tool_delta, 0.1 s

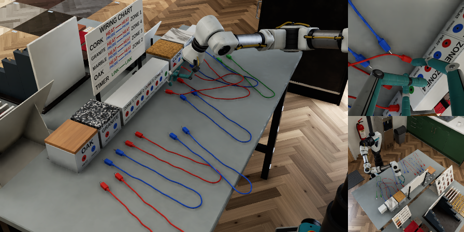R 6 877 1315, -41 89 19, -81 -45 37, 38, tips 0 37 173, 17 10 200, -17 10 200. Base. Camera 936, 0 62 78, 100 0 0

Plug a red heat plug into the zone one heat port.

R500488525500500500499t500500499i500500500m500500500 B500500500
